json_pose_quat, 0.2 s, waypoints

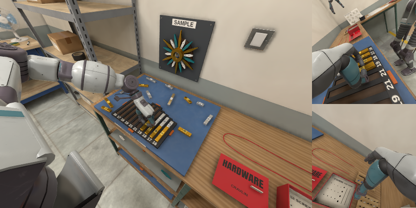R 556 -414 320, 0 0 -100, 100 0 0, 119, tips 21 -14 152, 30 130 154, 6 130 155. L 459 356 41, -10 -13 -99, -6 99 -12, 5, tips 25 -40 133, 27 -75 136, 9 -55 79. Base. Head 39 44. Camera 167 52 619, 56 45 -70, 63 -78 0
{"right": {"position": [0.556, -0.414, 0.320], "rotation": [0.001, 0.707, 0.707, 0.000], "gripper": 0.119, "thumb": [0.021, -0.014, 0.152], "index": [0.030, 0.130, 0.154], "middle": [0.006, 0.130, 0.155]}, "left": {"position": [0.459, 0.356, 0.041], "rotation": [0.054, 0.029, -0.996, 0.063], "gripper": 0.005, "thumb": [0.025, -0.040, 0.133], "index": [0.027, -0.075, 0.136], "middle": [0.009, -0.055, 0.079]}, "base": [0.000, 0.000, 0.000], "head": [0.678, 0.774]}

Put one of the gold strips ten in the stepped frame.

{"left": {"position": [0.460, 0.356, 0.037], "rotation": [0.053, 0.029, -0.996, 0.063], "gripper": 0.000, "thumb": [0.026, -0.046, 0.130], "index": [0.028, -0.069, 0.133]}}
